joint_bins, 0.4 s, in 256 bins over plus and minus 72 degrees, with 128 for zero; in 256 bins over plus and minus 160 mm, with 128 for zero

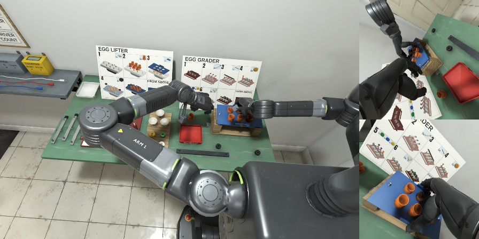R joints 87 20 -101 108 41 -79 93, 477 2 126, 9 0 -100, 99 6 9, 96, tips 15 -23 117, 21 106 123, 4 105 126, -12 104 122, -28 100 104. L joints 108 67 -116 116 107 -37 -59, 436 208 177, 41 0 -91, 0 100 0, 39, tips 15 -20 124, 24 -74 126, 7 -74 125, -10 -40 66, -22 -39 60. Torso joints 357. Base. Camera -103 303 842, 58 0 -81, 6 -100 4

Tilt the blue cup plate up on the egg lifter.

133 143 130 144 132 134 117 255 128 131 129 128 128 128 128 128 128 128 128 128 128 128 128 128 128 128 128 128 128 128 106 128 128 128 128 128 128 128 128 128 128 128 128 128 128 128 129 128 128 128
